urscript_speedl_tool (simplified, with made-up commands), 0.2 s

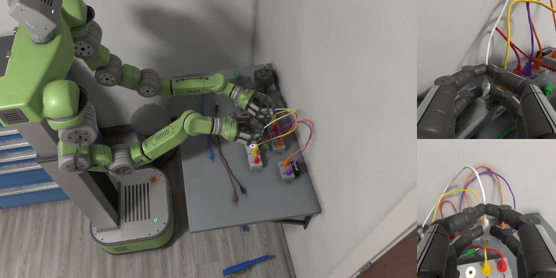R 128 1054 744, 96 28 0, 0 1 -100, 0, tips 18 -6 144, 18 4 143, -18 11 146, -18 -11 146. L 198 1179 942, 86 20 -47, -48 0 -88, 0, tips 18 4 146, 18 -6 146, -18 -12 145, -18 11 145. Base. Camera 1246, -5 82 56, 100 6 0

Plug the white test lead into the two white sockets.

right: speedl(in_tool([-0.104, -0.132, 0.009, 0.00, 0.00, 0.00]), a=5)
right: rq_move(255)
right: set_thumb([0.000, 0.000, 0.000])
right: set_index([0.000, 0.000, 0.000])
right: set_middle([0.000, 0.000, 0.000])
right: set_ring([0.000, 0.000, 0.000])
left: speedl(in_tool([-0.002, 0.001, 0.002, 0.00, 0.00, 0.00]), a=5)
left: rq_move(225)
left: set_thumb([-0.003, 0.109, 0.031])
left: set_index([0.000, -0.125, 0.050])
left: set_middle([0.000, -0.099, 0.041])
left: set_ring([0.000, 0.106, 0.043])
set_base([0.000, 0.000, 0.00])
